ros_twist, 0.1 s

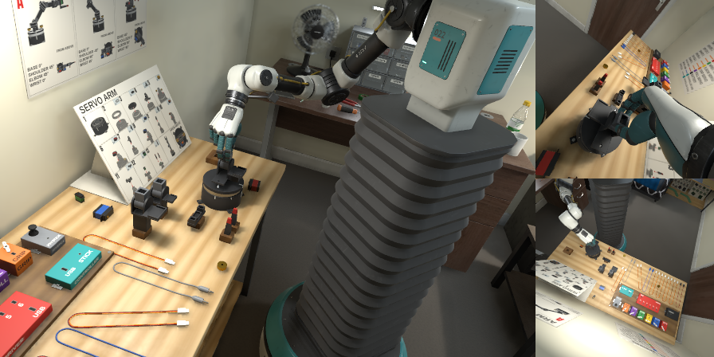R 420 -299 163, 0 1 -100, 72 70 1, 20, tips 15 29 124, 24 64 125, 6 64 125, -11 42 56, -22 42 51. Base. Camera 897 582 758, -49 -68 -55, -86 48 17

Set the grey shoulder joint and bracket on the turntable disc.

twist: {linear: {x: 0.003, y: 0.002, z: -0.021}, angular: {x: 0.00, y: 0.00, z: 0.00}}
gripper: {position: 0.005}
thumb: {thumb_x: 0.000, thumb_y: 0.000, thumb_z: 0.000}
index: {index_x: 0.000, index_y: 0.000, index_z: 0.000}
middle: {middle_x: 0.000, middle_y: 0.000, middle_z: 0.000}
ring: {ring_x: 0.000, ring_y: 0.000, ring_z: 0.000}
little: {little_x: 0.000, little_y: 0.000, little_z: 0.000}
cmd_vel: {linear: {x: 0.000, y: 0.000}, angular: {z: 0.00}}
